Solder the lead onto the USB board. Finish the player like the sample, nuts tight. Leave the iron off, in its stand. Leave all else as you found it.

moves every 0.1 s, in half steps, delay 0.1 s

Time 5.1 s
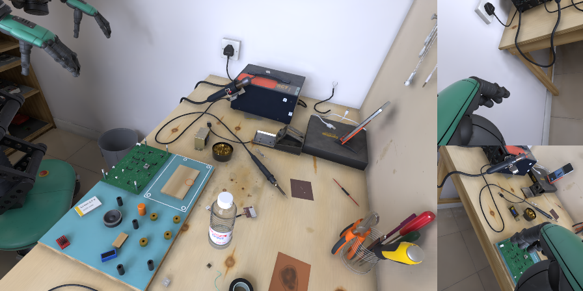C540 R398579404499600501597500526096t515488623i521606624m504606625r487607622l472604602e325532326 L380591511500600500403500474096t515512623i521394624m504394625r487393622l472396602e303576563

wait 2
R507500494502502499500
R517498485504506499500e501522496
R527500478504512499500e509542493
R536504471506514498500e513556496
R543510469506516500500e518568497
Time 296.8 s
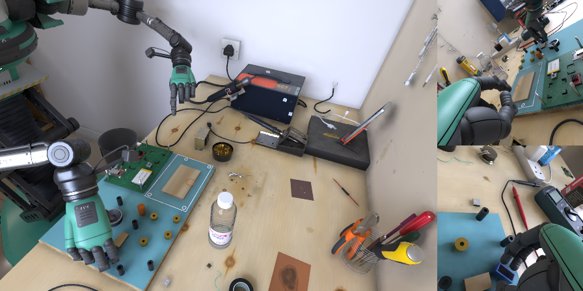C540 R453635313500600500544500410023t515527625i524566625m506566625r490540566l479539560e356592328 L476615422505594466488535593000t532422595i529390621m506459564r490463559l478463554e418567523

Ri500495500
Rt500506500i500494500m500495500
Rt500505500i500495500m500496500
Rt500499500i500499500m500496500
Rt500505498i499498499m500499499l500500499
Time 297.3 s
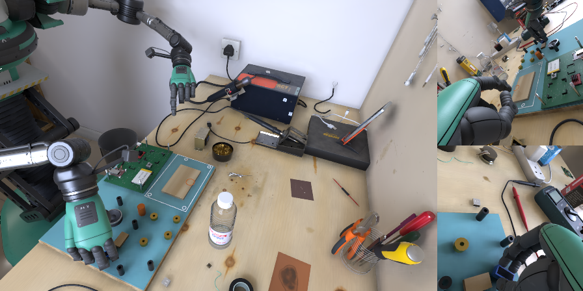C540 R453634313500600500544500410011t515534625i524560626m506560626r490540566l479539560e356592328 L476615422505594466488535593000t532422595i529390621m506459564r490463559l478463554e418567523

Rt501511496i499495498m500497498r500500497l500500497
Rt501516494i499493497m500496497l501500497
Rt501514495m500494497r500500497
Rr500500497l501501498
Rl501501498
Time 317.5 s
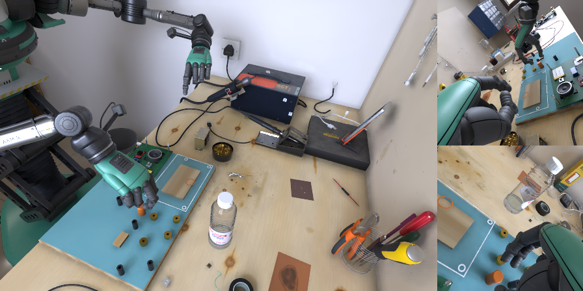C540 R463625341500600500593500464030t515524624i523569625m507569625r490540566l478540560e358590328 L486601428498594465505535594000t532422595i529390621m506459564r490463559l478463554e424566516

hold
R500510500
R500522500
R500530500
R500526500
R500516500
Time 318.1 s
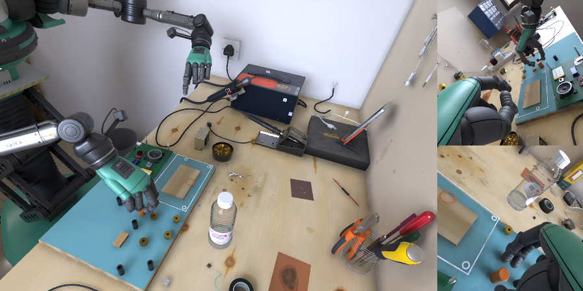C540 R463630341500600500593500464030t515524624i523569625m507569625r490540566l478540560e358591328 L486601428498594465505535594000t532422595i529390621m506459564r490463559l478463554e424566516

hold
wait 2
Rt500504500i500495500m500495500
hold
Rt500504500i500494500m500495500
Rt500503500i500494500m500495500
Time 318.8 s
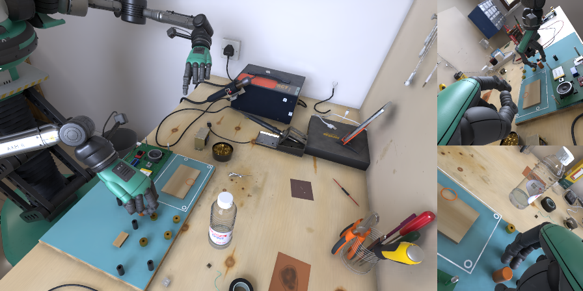C540 R463631341500600500593500464023t515527624i523565626m507565625r490540566l478540560e358592329 L486601428498594465505535594000t532422595i529390621m506459564r490463559l478463554e424566516

Rt500503500i500494500m500495500
Rt500503501i500494500m500495500
Rt500503500i500494500m500495500
Rt500504500i500494500m500495500
Rt500503499i500498499m500499499
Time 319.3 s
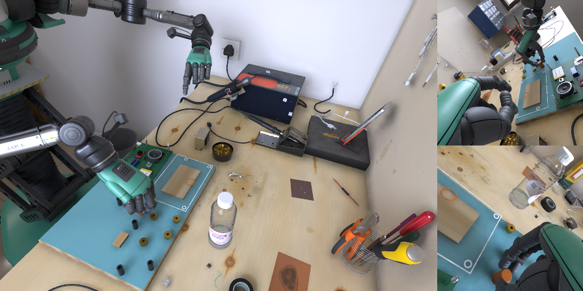C540 R463631341500600500593500464012t515530625i524557626m507559626r490540566l478540560e358592329 L486601428498594465505535594000t532422595i529390621m506459564r490463559l478463554e424566516

Rt500508498i499497498m499498498r500500498l501500499
Rt501512496i499496497m499496497r500500497l501500497
Rt501513496i499495498
Ri499494498m500495498r500500497l501500497
Rt501511497r500500497
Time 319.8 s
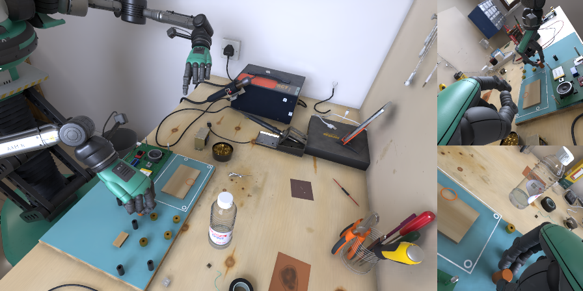C540 R463631341500600500593500464010t515533624i524557625m506559625r490540563l479540557e358592329 L486601428498594465505535594000t532422595i529390621m506459564r490463559l478463554e424566516

Rl500500498
Rm500494498r500500497l500500498
hold
R500486500r500501497l500501498
R500460500e505484488
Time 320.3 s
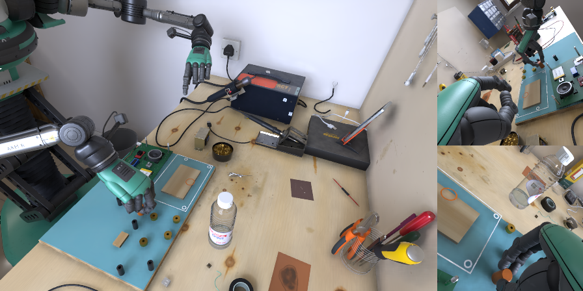C540 R463631341500600500593500464010t515532624i524556625m506558625r490540559l479540554e358591328 L486601428498594465505535594000t532422595i529390621m506459564r490463559l478463554e424566516

R498438515
R496432538500498500500r500501498l500501498
R495448570500494500500
R494472591500494500500
R493494604500494500500r500502499
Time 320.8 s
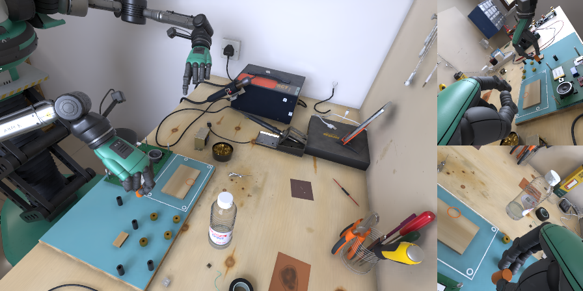C540 R463618348500600500594500466010t515532624i524556625m506558625r490541557l478541551e360589328 L486601428498594465505535594000t532422595i529390621m506459564r490463559l478463554e424566516

R494500605500492500500
R493502604500492500500
R492506600501492502500e524506535
R493516579
R496530547
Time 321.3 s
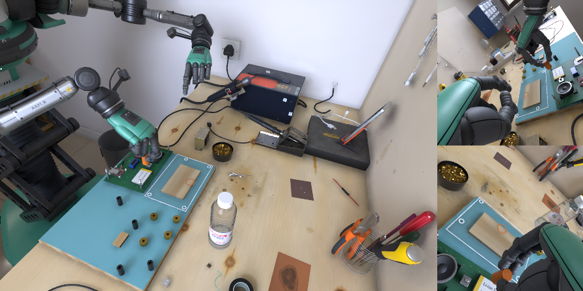C540 R460618376500600500596500472010t515532624i524556625m507558625r490543556l478542551e367592338 L486601428498594465505535594000t532422595i529390621m506459564r490463559l478463554e424566516

R497534519
R499520504
hold
hold
hold
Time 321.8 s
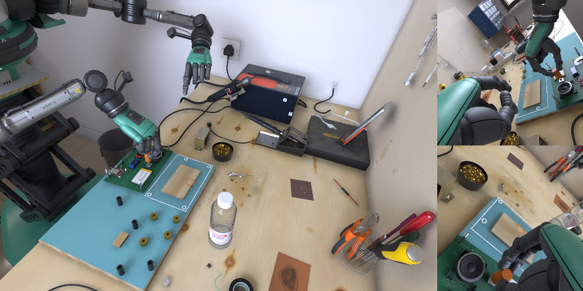C540 R460623380500600500596500472010t515532624i524556625m507558625r490543556l478542551e367593340 L486601428498594465505535594000t532422595i529390621m506459564r490463559l478463554e424566516

hold
hold
R499498498
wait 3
R500504500496500499500
R501508502493500498500
hold
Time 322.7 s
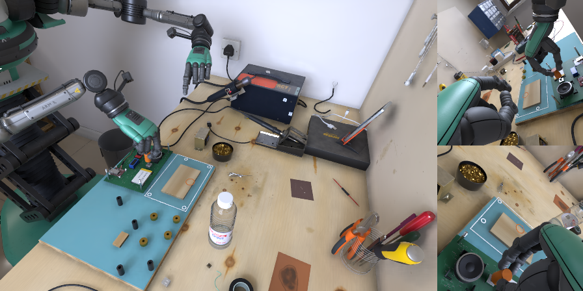C540 R460624380500600498596499472010t515532624i524556625m507558625r490543556l478542551e367594340 L486601428498594465505535594000t532422595i529390621m506459564r490463559l478463554e424566516

hold
R500500500
Rt502511497m499494497
hold
R500502500
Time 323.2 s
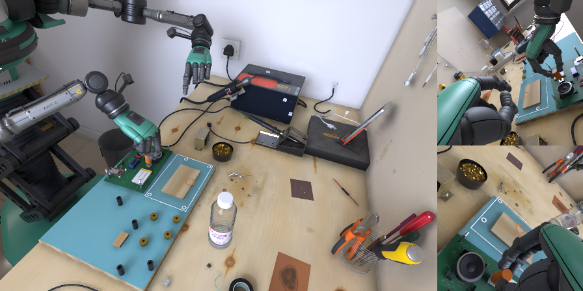C540 R460624380501600497596498472010t516532624i524556625m506558625r490543556l478542551e367594340 L486601428498594465505535594000t532422595i529390621m506459564r490463559l478463554e424566516

R500506500
R500508500
R498508501
R498508501
R500508500
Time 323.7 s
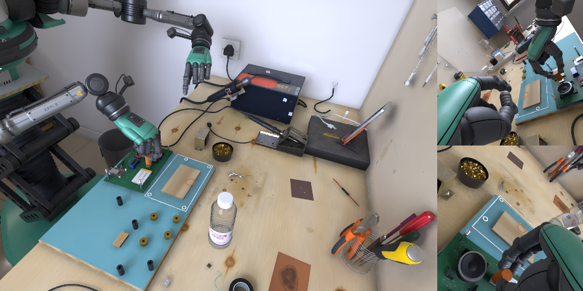C540 R460626380501600497596498472010t516532624i524556625m506558625r490543556l478542551e366594340 L486601428498594465505535594000t532422595i529390621m506459564r490463559l478463554e424566516

R500508500
R500506500
hold
R500504500
hold
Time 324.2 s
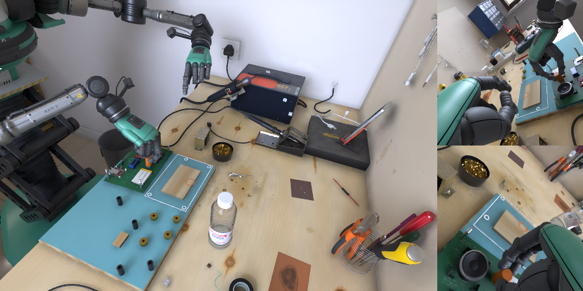C540 R460627380501600497596498472010t516532624i524556625m506558625r490543556l478542551e366595340 L486601428498594465505535594000t532422595i529390621m506459564r490463559l478463554e424566516

R500500500
hold
hold
hold
hold
hold
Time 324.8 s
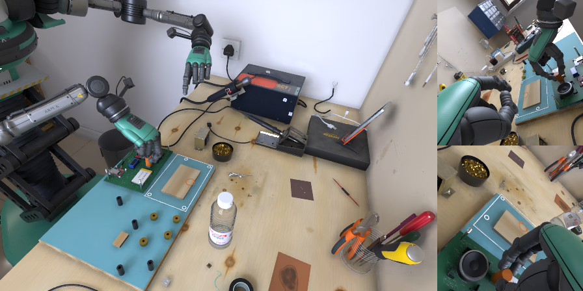C540 R460627380501600497596498472010t516532624i524556625m506558625r490543556l478542551e366595340 L486601428498594465505535594000t532422595i529390621m506459564r490463559l478463554e424566516

Rt500510497i498494498m500495498
Rt500505499i499497499m500498499
Rt501500500i501500500m500501500
Rt500499500i501501500
Rt500499500i500502500m500502500
Rt500498500i499503500m500502500
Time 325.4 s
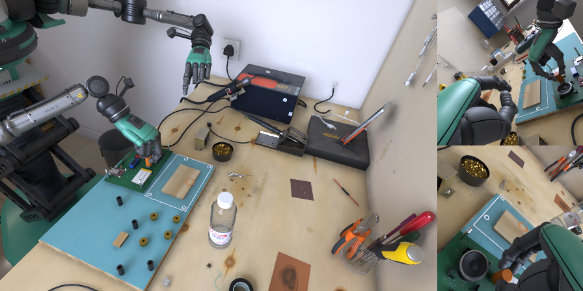C540 R460627380501600497596498472013t516530624i525557625m506559625r490543556l478542551e366595340 L486601428498594465505535594000t532422595i529390621m506459564r490463559l478463554e424566516

Rt500497500i500504500m500503500
Rt500496500m500503500
Rt500499500i500505500m500504500r500498504l500499504
Rr500499504l500499503
Rr500498507l501498506
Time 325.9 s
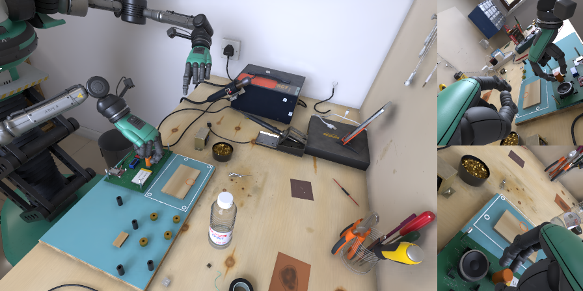C540 R460627380501600497596498472021t515527624i524563625m506564625r490542558l478541553e366595340 L486601428498594465505535594000t532422595i529390621m506459564r490463559l478463554e424566516

Rl500500503
Ri500501500r500500504l500500503
Rr500500502l500500502
Rr500500502
hold
R498492501r500500501l501500501
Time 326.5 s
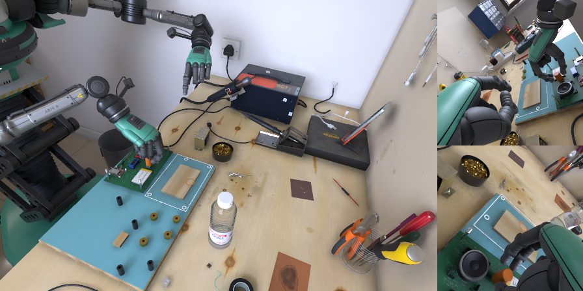C540 R460627380501600497596498472022t516528624i524565625m506565625r490540565l478540558e366595340 L486601428498594465505535594000t532422595i529390621m506459564r490463559l478463554e424566516

R498482501i500499500l501499501
R498476499502500501500t499505500i500495500m501496500
R497480497505500503500
R497488497t500505500i500495500m500496500
Rt500504500i500495500m500496500
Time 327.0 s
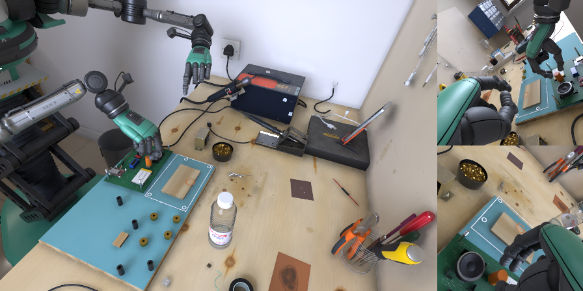C540 R460623380500600499596500472014t515532624i524561625m507562625r490540566l479539559e367594340 L486601428498594465505535594000t532422595i529390621m506459564r490463559l478463554e424566516

Rt500504500i500495500m500496500
Rt500504500i500494500m500496500
Rt500505500i500494500m500496500
Rt500505500i500495500m500496500
Rt500505500m500495500
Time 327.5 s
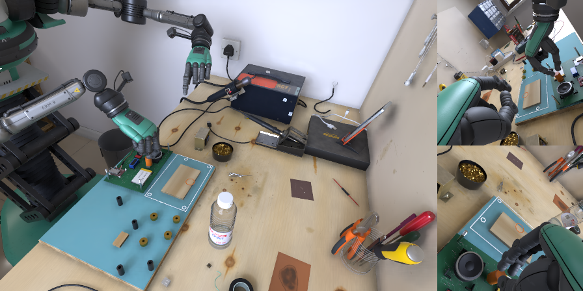C540 R460623380500600499596500472001t515538624i524553626m506556625r490540566l479539559e367594340 L486601428498594465505535594000t532422595i529390621m506459564r490463559l478463554e424566516

R500502500m500498500
R500506500t500506498i499496498m500497499
R498508501t501513495i498493497m499494497r500500497l500501498
R498510501t502520491i497490495m499491495l501500497
R499510498t501510496i498495498m499496498r500500497l501500497
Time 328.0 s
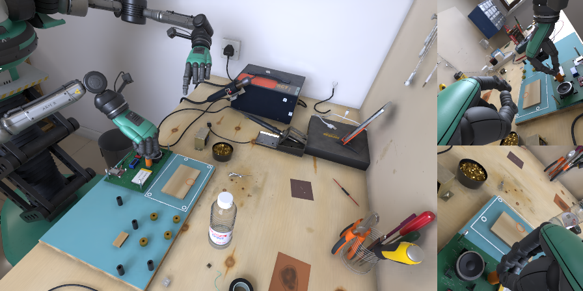C540 R460624380500600499596500472000t515544624i524550625m506551624r490540564l479539558e366594340 L486601428498594465505535594000t532422595i529390621m506459564r490463559l478463554e424566516

R499512498t501501500i499499500m501500500r500500497l501500497
R498516499t501505498i499497499m500498499
R498520499501500502500t502513495i498493498m500494497r500500497l500500498
R499524498t503520491i497491496m499491495l500501498
R499526496r499501497
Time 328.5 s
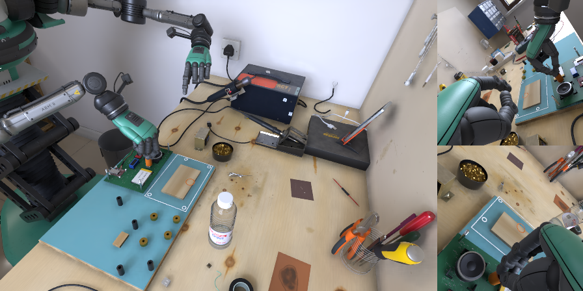C540 R460625380501600500596499473000t515544623i524549625m506551624r491540560l479539554e366594340 L486601429499594465505535594000t532422595i529390621m506459564r490463559l478463554e424566516

R499530496l500501498
R496534495t503518492
R496532495r500501498l500501499
R496528495l500501499
R496522495r500501499
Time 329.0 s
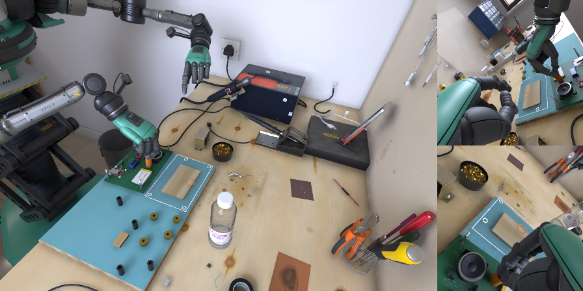C540 R460625380502600500596499473000t514545623i523549625m506550624r490541557l479541552e366595340 L486601429499594465505535594000t532422595i529390621m506459564r490463559l478463554e424566516

R496518495
R496512495r500501499
R497508497
R497504497
R498500499
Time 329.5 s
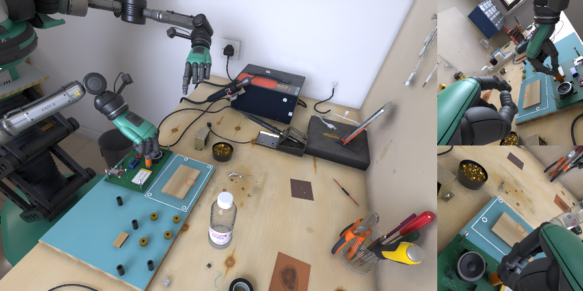C540 R460624380500600500596500473000t514545623i523549625m506550624r490542556l478542551e366594340 L486601428498594465505535594000t532422595i529390621m506459564r490463559l478463554e424566516

R498496499
R500492500
R500492500
hold
hold
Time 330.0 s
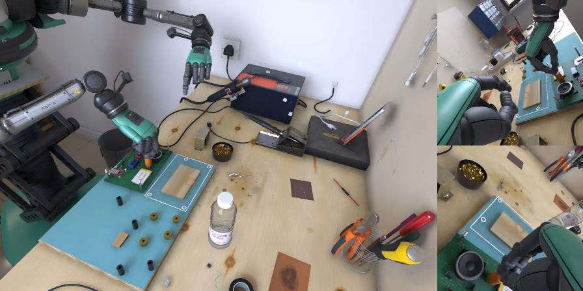C540 R460623380499600500596500472000t515545623i523549625m506550624r490543556l478542551e366594340 L486601428498594465505535594000t532422595i529390621m506459564r490463559l478463554e424566516

hold
R500502500t502509496i499495498m499497499r499501498l500501498
R500506500t501500500i501500500m499502501
R500510500t501499500r500500501l500500501
R499510498t501500499r500499503l501499503
R499510498r500499504l501498504
